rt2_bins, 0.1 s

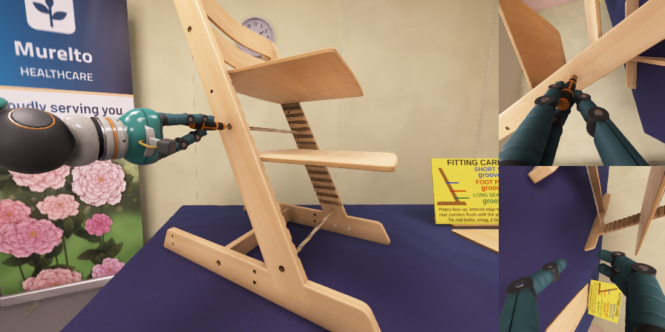R 484 -388 222, 83 25 -49, 47 15 87, 46, tips 0 -32 145, 12 31 147, -12 32 146. L 607 152 374, 86 -50 5, 16 18 -97, 1, tips 0 -7 150, 12 -34 158, -12 -17 157. Base. Head 5 7. Camera 199 9 364, 99 9 -13, 9 -100 0

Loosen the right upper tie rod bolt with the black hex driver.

0 128 128 128 128 128 128 161 128 128 128 128 128 128 128 128 128 128 127 128 121 132 129 255 128 128 128 128 129 127 128 128 128 128 128 128 128 128
